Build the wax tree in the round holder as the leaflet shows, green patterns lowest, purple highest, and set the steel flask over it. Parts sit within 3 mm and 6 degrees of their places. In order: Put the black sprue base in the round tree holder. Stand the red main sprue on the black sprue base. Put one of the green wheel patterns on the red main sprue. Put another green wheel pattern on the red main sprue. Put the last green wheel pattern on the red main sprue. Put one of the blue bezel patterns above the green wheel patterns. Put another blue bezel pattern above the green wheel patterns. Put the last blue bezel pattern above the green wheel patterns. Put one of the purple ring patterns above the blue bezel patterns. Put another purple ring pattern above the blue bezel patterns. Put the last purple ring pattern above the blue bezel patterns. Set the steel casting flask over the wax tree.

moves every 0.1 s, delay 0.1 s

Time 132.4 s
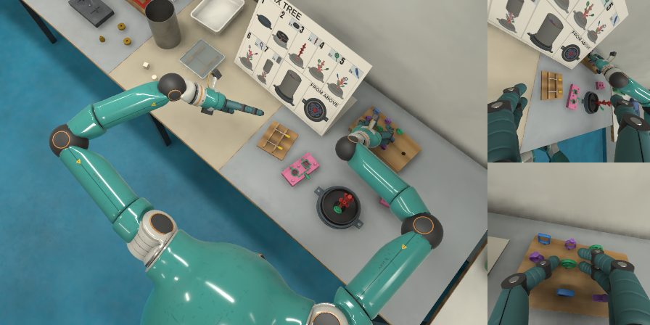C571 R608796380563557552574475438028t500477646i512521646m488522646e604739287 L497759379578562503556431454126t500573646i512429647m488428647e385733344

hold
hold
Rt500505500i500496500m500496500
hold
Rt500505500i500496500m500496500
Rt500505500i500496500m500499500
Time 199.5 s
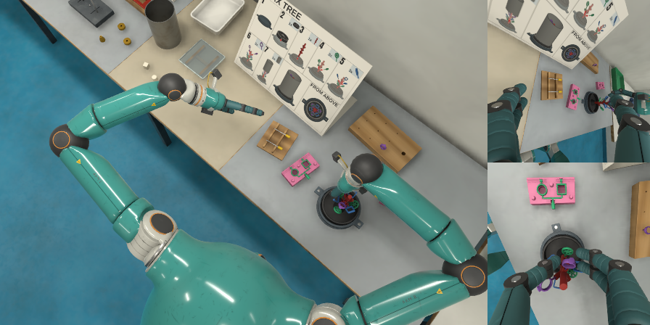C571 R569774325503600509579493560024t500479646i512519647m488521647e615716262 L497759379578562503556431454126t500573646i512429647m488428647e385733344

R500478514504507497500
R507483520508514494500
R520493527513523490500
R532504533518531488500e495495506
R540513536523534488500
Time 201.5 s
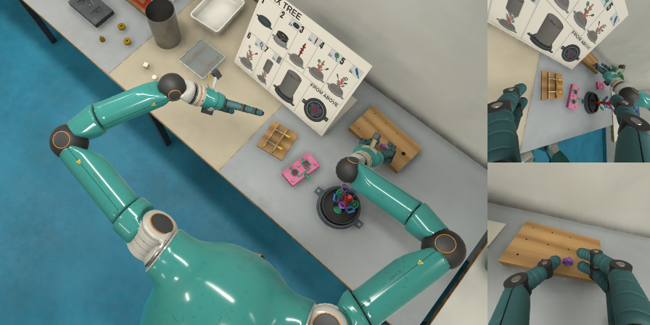C571 R606790362563557552575472440024t500479646i512520647m488520647e612732276 L497759379579562503556431454126t500573646i512429647m488428647e385733344

R503506501
R507511503
R508514505
R507512505
R504510504
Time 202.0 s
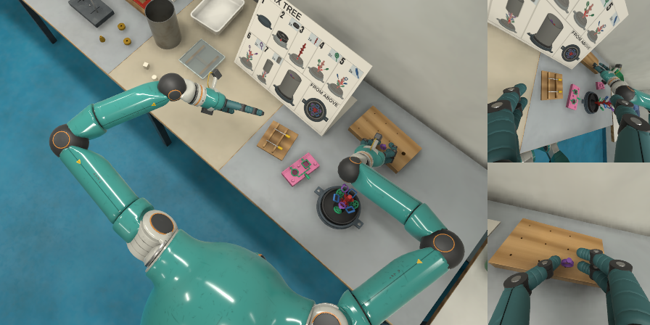C571 R608793363563557552575472440024t500479646i512520647m488520647e612734276 L497759379578562503556431454126t500573646i512429647m488428647e385733344

R503507503501500500500
R502504502
hold
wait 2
Rt500506500i500495500m500494500
hold
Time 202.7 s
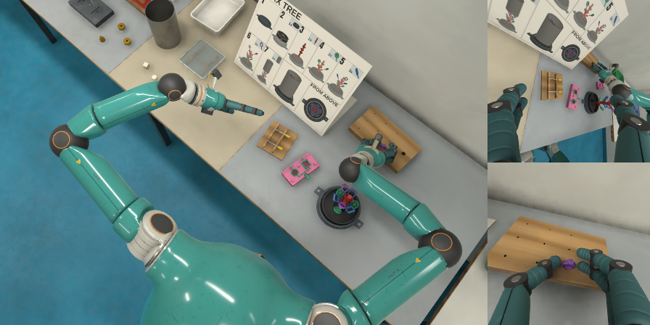C571 R610797364563557552575472440024t500479646i512520647m488520647e612736276 L497759379579562503556431454126t500573646i512429647m488428647e385733344

Ri500495500
Rt500502499i500499500m500498499
Rt500504498i500499499m500496498
Rt500503498
Rt500505498i500497499m500494498
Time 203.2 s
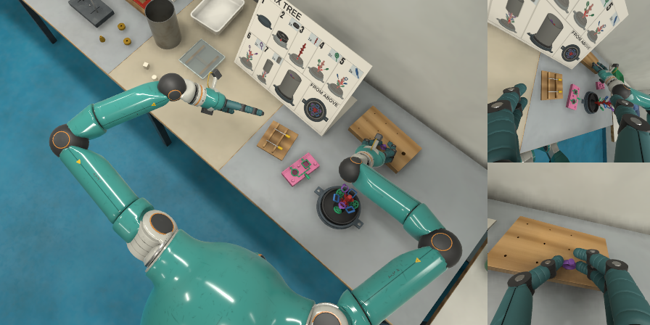C571 R610797364563557552575472440015t500484646i512515646m488517647e612736276 L497759379579562503556431454126t500573646i512429647m488428647e385733344

hold
hold
hold
R500498500
R499495500499501501500
R499488500
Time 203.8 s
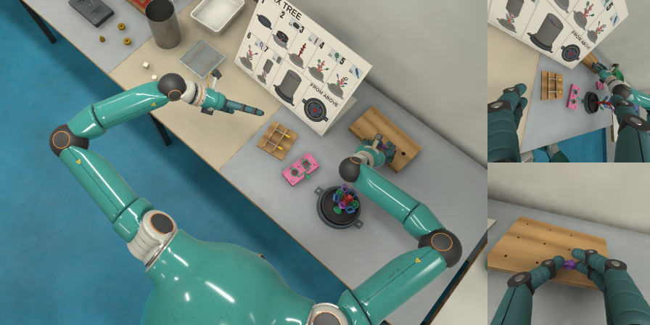C571 R610796364563557552575472440013t500485645i512512645m488517647e612736276 L497759379578562503556431454126t500573646i512429647m488428647e385733344

R500481500
R500476498500501502500
R498471494500504506500
R493468483499509514500e504478488
R488468466497515522500e505476480
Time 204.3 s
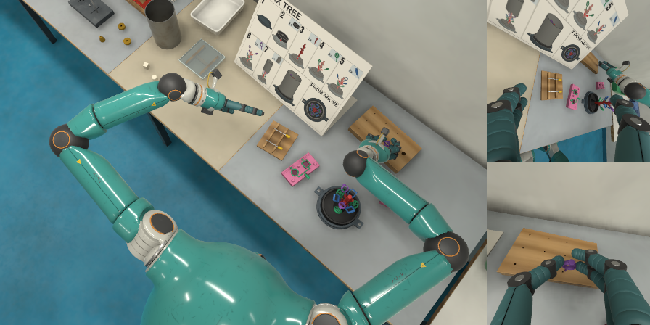C571 R609784362561562549574477436013t500485645i512512645m488517647e613730274 L497759379579562503556431454126t500573646i512429647m488428647e385733344

R484470453495520527500e508477474
R482474446494522528500
R481476444493524527500
R480481443491525525500
R479484446489526523500
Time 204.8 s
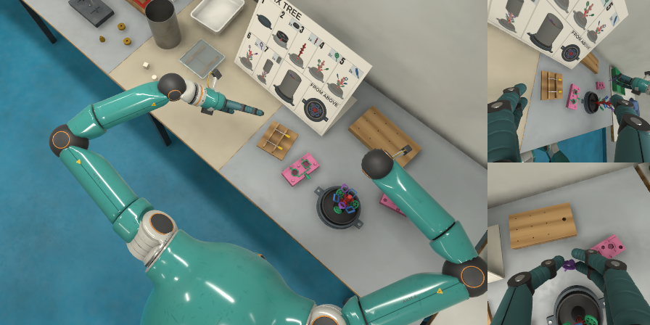C571 R599770335539590522549501413013t500485645i512512645m488517647e617720261 L497759379579562503556431454126t500573646i512429647m488428647e385733344

R479489452488525520500e502492485
R478496463489522517500e501494490
R478504475490518513500
R482509487493513509500
R487510496496507505500
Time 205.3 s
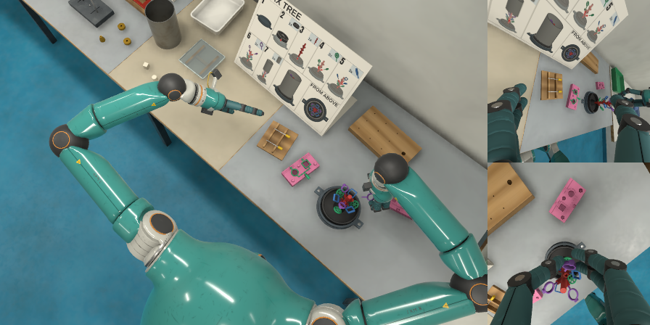C571 R587768315513599496513494401013t500485645i512512645m488517647e618717254 L497759379579562503556431454126t500573646i512429647m488428647e385733344

R492508500
R496504501
hold
hold
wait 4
R500502500
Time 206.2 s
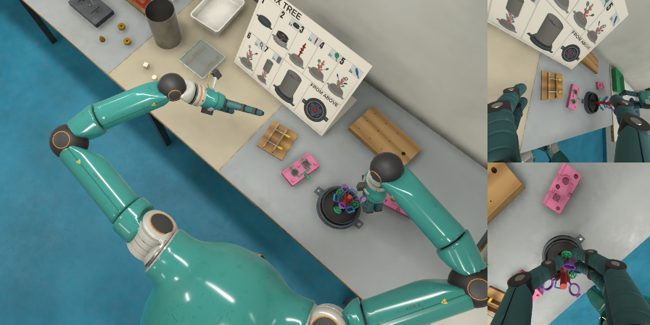C571 R584770315510599493509492401013t500485645i512512645m488517647e618718256 L497759379579562503556431454126t500573646i512429647m488428647e385733344

R500504499500499501500
R500505499
R499505500500499501500
R497505501
R496504501
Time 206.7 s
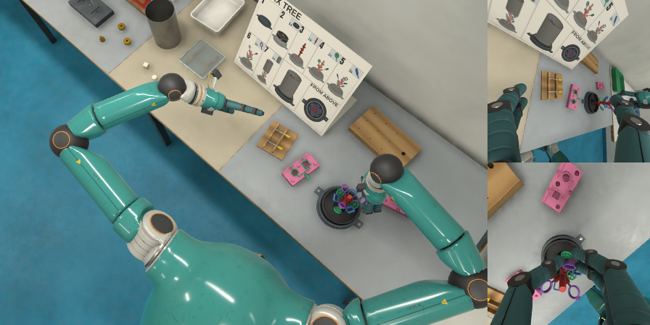C571 R584773314509599493511492401013t500485645i512512645m488517647e618719255 L497759379578562503556431454126t500573646i512429647m488428647e385733344

R496504501
R496504501
R496504501
R497503500
hold
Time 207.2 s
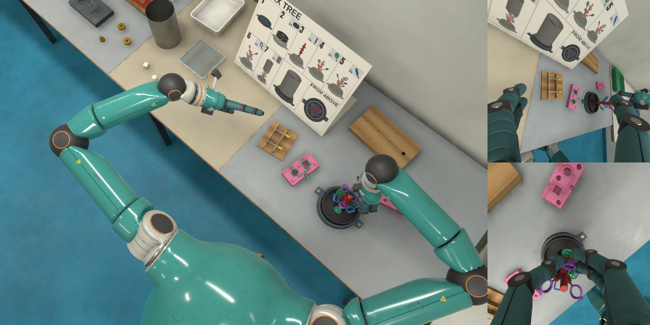C571 R582775315509599493511492401013t500485645i512512645m488517647e618719257 L497759379578562503556431454126t500573646i512429647m488428647e385733344

hold
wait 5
Rt500502500m500496499 L493499508503496503500t500502500i500497500m500498500
Rt500501500m500499500 L486498518506492506500
Rt500499500i500501500m500501500 L476497529508489508500
R500499500t500498500i500503500m500503500 L469497540509487509500
